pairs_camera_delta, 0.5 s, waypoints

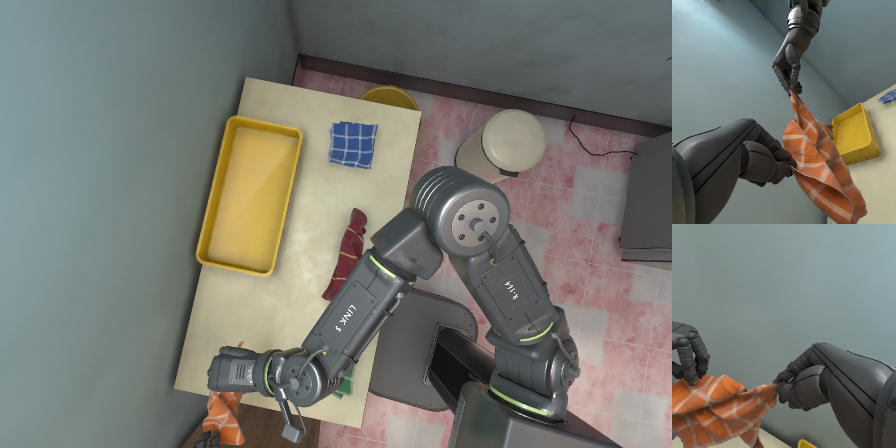R -188 261 626, -38 35 86, -92 -20 -33, 0, tips 13 43 101, 19 47 107, 3 37 105, -11 38 102, -23 40 92. L -226 396 689, -19 -47 86, 28 81 51, 0, tips 9 -38 104, 18 -41 105, 4 -44 107, -11 -39 102, -23 -40 91. Base. Camera 995, 0 -8 -100

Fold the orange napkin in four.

R: position x=+0 y=+0 z=+0 thumb thumb_x=+3 thumb_y=+20 thumb_z=-12 index index_x=-3 index_y=-21 index_z=-9 middle middle_x=+1 middle_y=-6 middle_z=-4 ring ring_x=+0 ring_y=+1 ring_z=+0 little little_x=+0 little_y=+1 little_z=+0 | L: position x=+0 y=+0 z=+0 grip=+39 thumb thumb_x=+4 thumb_y=+25 thumb_z=+0 index index_x=-1 index_y=-23 index_z=+0 middle middle_x=+0 middle_y=-19 middle_z=-2 ring ring_x=+0 ring_y=-22 ring_z=+0 little little_x=+0 little_y=-23 little_z=+1 | base forward=+0 left=+0 turn_left=+0.0
